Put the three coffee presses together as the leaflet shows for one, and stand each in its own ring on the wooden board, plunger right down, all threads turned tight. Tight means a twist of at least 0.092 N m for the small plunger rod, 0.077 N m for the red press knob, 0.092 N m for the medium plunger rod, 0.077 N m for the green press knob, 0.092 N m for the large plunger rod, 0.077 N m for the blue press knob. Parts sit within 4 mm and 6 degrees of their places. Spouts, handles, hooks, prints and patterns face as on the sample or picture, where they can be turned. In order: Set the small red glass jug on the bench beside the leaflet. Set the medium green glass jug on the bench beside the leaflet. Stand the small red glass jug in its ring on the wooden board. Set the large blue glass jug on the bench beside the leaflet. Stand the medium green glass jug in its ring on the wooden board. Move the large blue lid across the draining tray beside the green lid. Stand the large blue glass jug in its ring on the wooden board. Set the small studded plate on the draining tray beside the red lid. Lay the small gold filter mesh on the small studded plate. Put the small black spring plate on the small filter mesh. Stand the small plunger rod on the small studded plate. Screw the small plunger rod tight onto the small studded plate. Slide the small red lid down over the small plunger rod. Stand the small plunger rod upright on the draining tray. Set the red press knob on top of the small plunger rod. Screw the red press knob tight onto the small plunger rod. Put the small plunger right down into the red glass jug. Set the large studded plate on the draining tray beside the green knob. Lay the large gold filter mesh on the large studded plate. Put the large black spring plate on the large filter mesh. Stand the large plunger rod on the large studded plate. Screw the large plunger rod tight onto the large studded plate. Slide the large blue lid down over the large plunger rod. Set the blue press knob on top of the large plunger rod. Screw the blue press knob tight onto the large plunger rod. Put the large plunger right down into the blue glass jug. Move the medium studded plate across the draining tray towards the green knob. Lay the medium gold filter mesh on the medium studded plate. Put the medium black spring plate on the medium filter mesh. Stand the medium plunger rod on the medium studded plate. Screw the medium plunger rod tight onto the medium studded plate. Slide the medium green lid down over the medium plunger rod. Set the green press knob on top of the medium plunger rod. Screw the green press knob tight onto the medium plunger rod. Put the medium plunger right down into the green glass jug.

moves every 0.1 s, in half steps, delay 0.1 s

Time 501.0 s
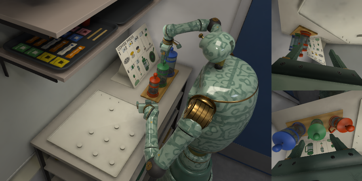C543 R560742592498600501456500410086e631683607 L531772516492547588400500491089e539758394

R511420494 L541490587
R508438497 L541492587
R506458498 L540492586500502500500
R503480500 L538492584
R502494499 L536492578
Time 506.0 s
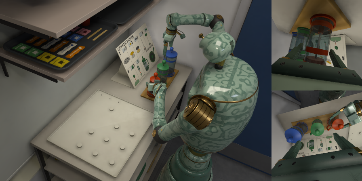C543 R563725591498600501456500410110e633676605 L546776566494547588400500493090e549764446

L500492487
L502486473
L503478459
L505474448
L506474439
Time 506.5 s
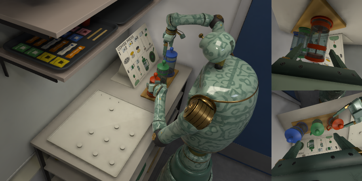C543 R563725591498600501456500410110e633676605 L546773559494547588400500493090e549765442

L507480431500500500520
L508488423
L507494428
L505498445
L504500466
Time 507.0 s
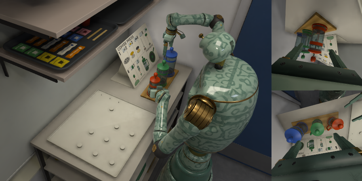C543 R563725591498600501456500410110e633676605 L548769541494547588400500493090e549768426

hold
hold
hold
hold
hold
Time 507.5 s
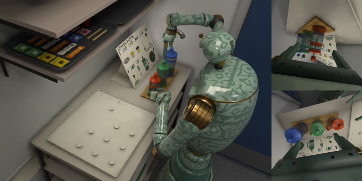C543 R563725591498600501456500410110e633676605 L548769538494547588400500493110e549768422

hold
hold
hold
hold
hold
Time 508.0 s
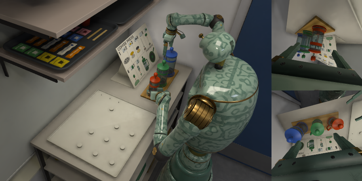C543 R563725591498600501456500410110e633676605 L548769538494547588400500493110e549768422

done
